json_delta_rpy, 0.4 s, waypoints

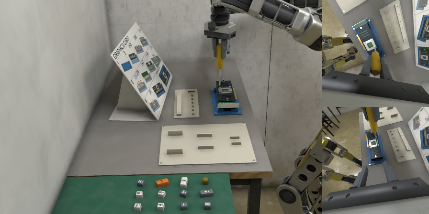R 477 41 154, -37 60 -71, 85 53 0, 44. L 413 183 195, 0 0 -100, 99 -10 0, 22. Base. Camera -238 1463 722, 53 -71 -46, -82 -57 -7

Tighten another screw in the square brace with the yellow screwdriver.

{"right": {"position": {"x": 0.4, "y": 0.2, "z": -0.2}}, "left": {"position": {"x": 0.1, "y": 0.5, "z": 2.5}, "rotation": {"roll": -0.1, "pitch": 0.1, "yaw": 0.0}, "grip": 0.00}}
